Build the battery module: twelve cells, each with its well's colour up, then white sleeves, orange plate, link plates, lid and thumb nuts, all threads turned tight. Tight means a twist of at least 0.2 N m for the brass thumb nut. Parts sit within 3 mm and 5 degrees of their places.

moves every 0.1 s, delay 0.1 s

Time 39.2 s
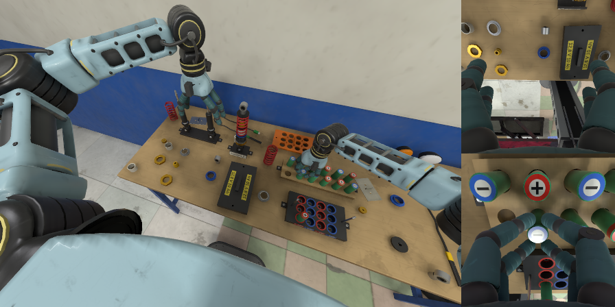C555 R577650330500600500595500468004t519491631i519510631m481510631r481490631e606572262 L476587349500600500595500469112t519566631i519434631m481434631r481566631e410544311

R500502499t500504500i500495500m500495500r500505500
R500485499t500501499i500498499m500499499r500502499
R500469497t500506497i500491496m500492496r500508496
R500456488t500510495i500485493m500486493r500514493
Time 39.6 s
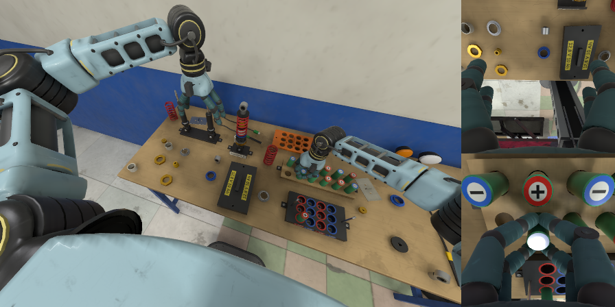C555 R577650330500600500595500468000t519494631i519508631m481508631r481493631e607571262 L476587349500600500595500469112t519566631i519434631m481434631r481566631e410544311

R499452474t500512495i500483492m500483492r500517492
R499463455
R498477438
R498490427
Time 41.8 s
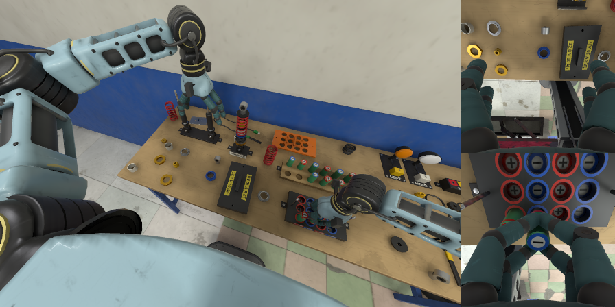C555 R576645283500600500595500468000t519496631i519507631m481506631r481495631e625566229 L476587349500600500595500469112t519566631i519434631m481434631r481566631e410544312

R500506499
R500507499
R500507499
R499507499
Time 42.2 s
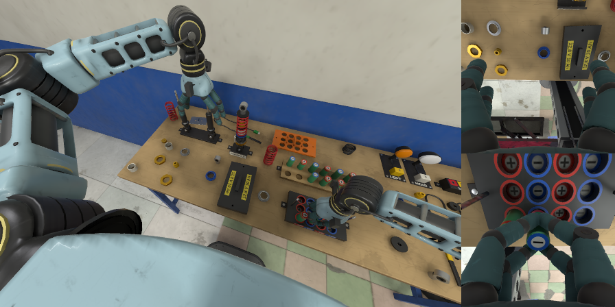C555 R576647283500600500595500468000t519496631i519507631m481506631r481495631e624567229 L476587349500600500595500469112t519566631i519434631m481434631r481566631e410544312

R499507499
R500507499
R500507499
R500507499
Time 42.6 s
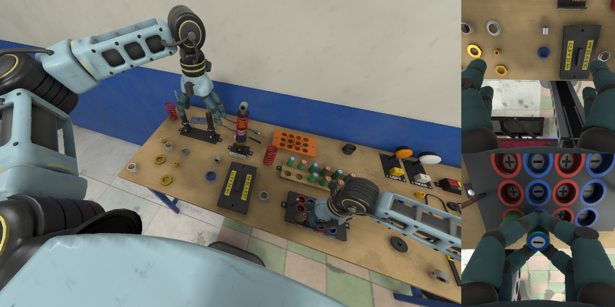C555 R576649283500600500595500468000t519496631i519507631m481506631r481495631e624568230 L476587349500600500595500469112t519566631i519434631m481434631r481566631e410544312

R499507499
R499507499
hold
hold
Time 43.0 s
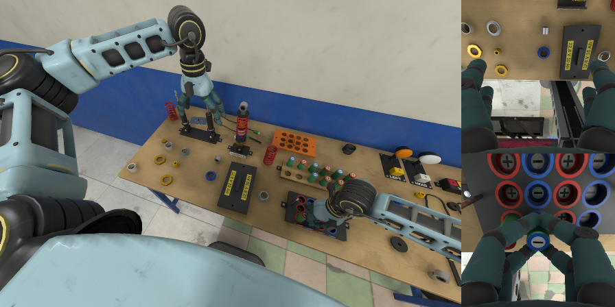C555 R575652283500600500595500468000t519496631i519507631m481506631r481495631e624569230 L476587349500600500595500469112t519566631i519434631m481434631r481566631e410544312

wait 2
R500501499t500508496i500486493m500487493r500513493
R500502499t500501498i500494496m500495497r500504497
R500503499t500493500i500505499m500505500r500494500
Rt500490500i500508500m500509500r500491500
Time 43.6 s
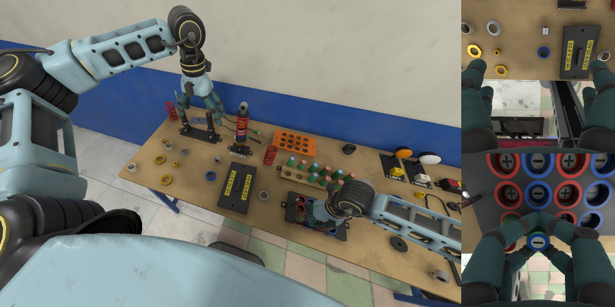C555 R576652283500600500595500468000t519494630i519507631m481506630r481494630e624569230 L476587349500600500595500469112t519566631i519434631m481434631r481566631e410544312

R500499499m500508501r500492501
R500492499i500506501m500506501r500494501
R500479499
R500466500i500501500
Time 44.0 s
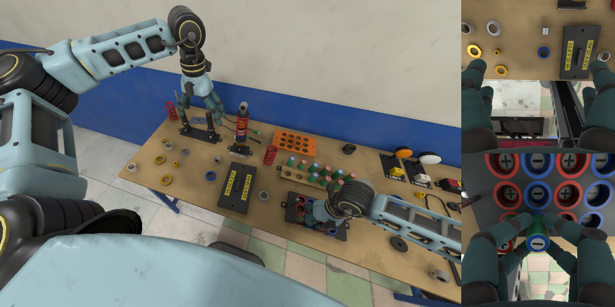C555 R576652282500600500595500468013t519485631i519514631m481514631r481486631e624568229 L476587349500600500595500469112t519566631i519434631m481434631r481566631e410544312

R504451504
R510444510
R524452522
R537467534
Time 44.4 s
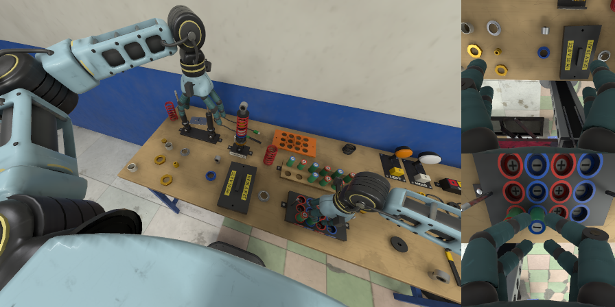C555 R577638284500600501595500468014t519485631i519515631m481515631r481485631e625563227 L476587349500600500595500469112t519566631i519434631m481434631r481566631e410544312

R548482544e499492512
R553491549e497493520
R555496551
R555498551
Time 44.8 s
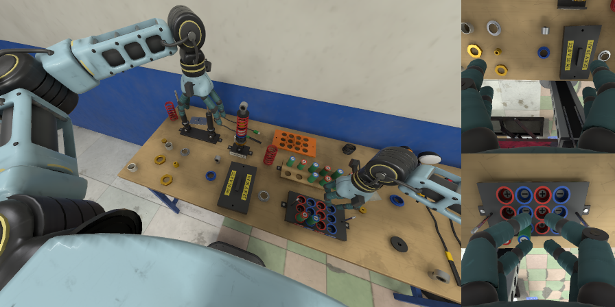C555 R591632297499600499595500468014t519485631i519515631m481515631r481485631e625561231 L476587349500600500595500469112t519566631i519434631m481434631r481566631e410544312

R555503551
R552510548
R542523538
R528535525
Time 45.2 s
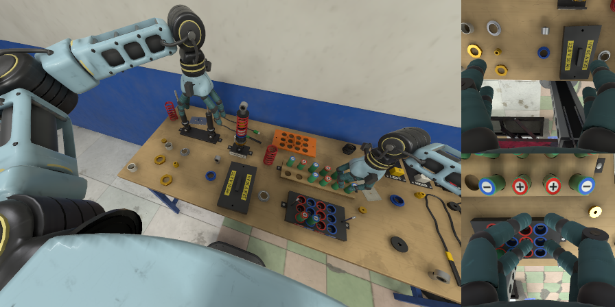C555 R607633313499600499595501468014t519485631i519515631m481515631r481485631e622562241 L476587349500600500595500469112t519566631i519434631m481434631r481566631e410544312

R515537512
R507532505
R502521501
hold
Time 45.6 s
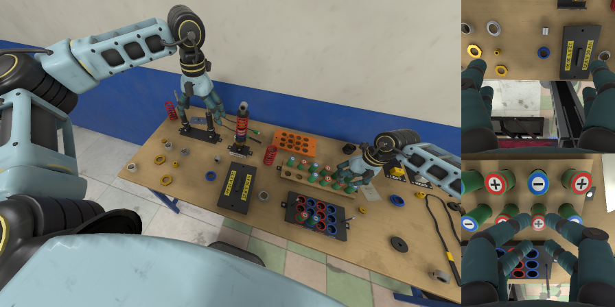C555 R613643318499600499595500468014t519485631i519515631m481515631r481485631e619566245 L476587349500600500595500469112t519566631i519434631m481434631r481566631e410544311

hold
hold
hold
hold
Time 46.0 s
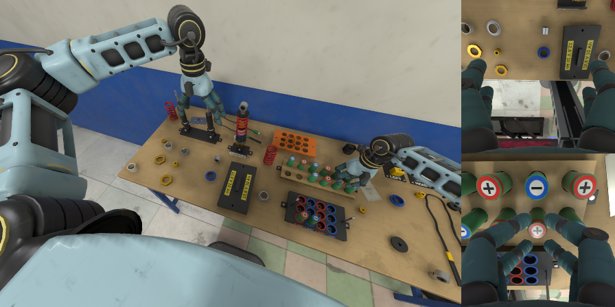C555 R613645318500600500595500468014t519485631i519515631m481515631r481485631e619567245 L476587349500600500595500469112t519566631i519434631m481434631r481566631e410544311

R499509498t500504501i500495500m500495500r500505500
R499517498
R499521498t500504500m500495500r500506500
R499519499t500506500i500495500m500495500r500506500
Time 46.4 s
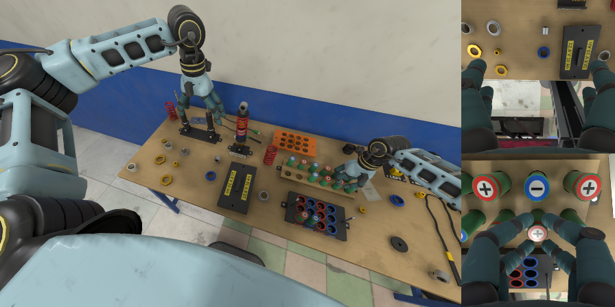C555 R612649318500600500595500468006t519489631i519511631m481511631r481489631e619568245 L476587349500600500595500469112t519566631i519434631m481434631r481566631e410544311

Rt500506500i500495500m500495500r500506500
R499503499m500495500r500505500
R499485499t499502499i500499499m500498499r500502499
R498469497t499506497i500492496m500491496r500509496
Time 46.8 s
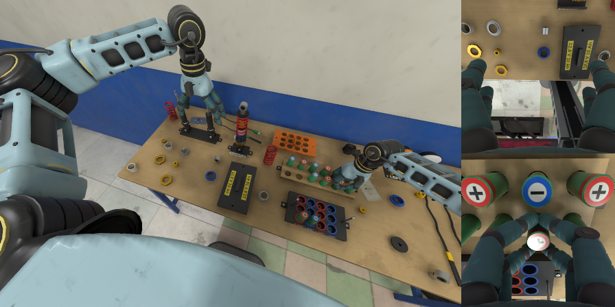C555 R612651318500600500595500468000t519493632i519508631m481507632r481493632e618569246 L476587349500600500595500469112t519566631i519434631m481434631r481566631e410544311

R493455490t500510495i500485493m500485492r500515492
R486451479500501500500t500512495i500483492m500482491r500518491
R474462464t500511495
R464477451
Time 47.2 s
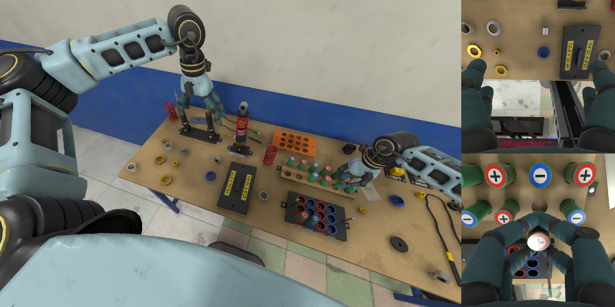C555 R610639315500600501595500468000t519495631i519506631m481506631r481495631e621565242 L476587349500600500595500469112t519566631i519434631m481434631r481566631e410544311

R457490441
R454496437
R452499435e507494462
R453501436e504495467
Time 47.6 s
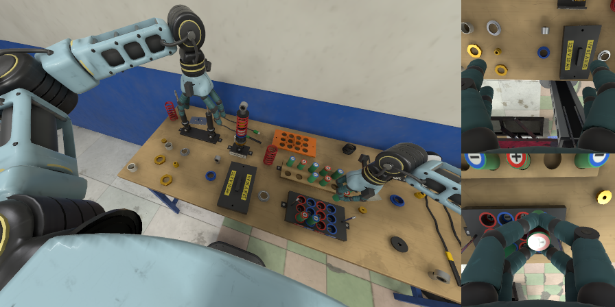C555 R596636296501600501594500467000t519495631i519507631m481506631r481495631e625562227 L476587349500600500595500469112t519566631i519434631m481434631r481566631e410544312

R459509445
R467517456
R479524471
R488524484
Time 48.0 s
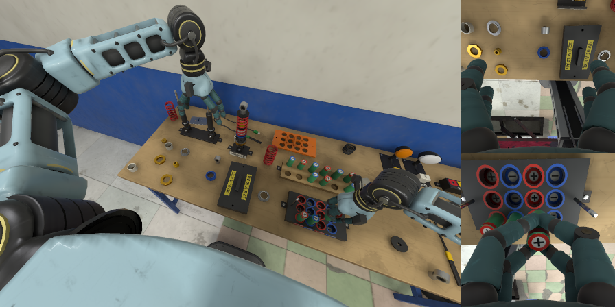C555 R586640281501600501594500467000t519495631i519507631m481506631r481495631e626562220 L476587349500600500595500469112t519566631i519434631m481434631r481566631e410544312

R495517493
R498509497
hold
hold
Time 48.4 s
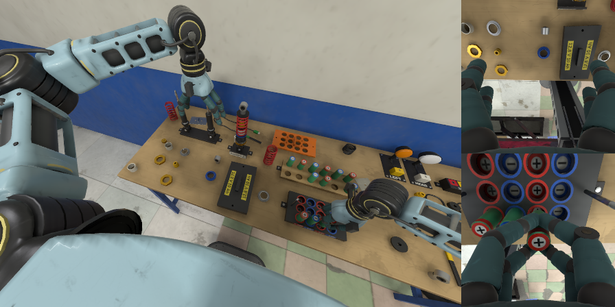C555 R585644280500600500594500467000t519495631i519507631m481506631r481495631e626564220 L476587349500600500595500469112t519566631i519434631m481434631r481566631e410544312

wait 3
R499500499
R498502499
R498504499
R499505499
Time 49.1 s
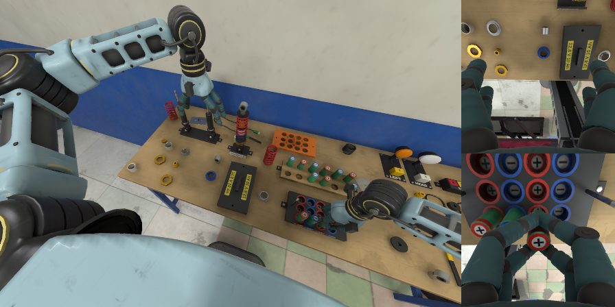C555 R584645280500600500594500467000t519495631i519507631m481506631r481495631e626564220 L476587349500600500595500469112t519566631i519434631m481434631r481566631e410544312

R499506499
R499507499
R499507499
R500507499
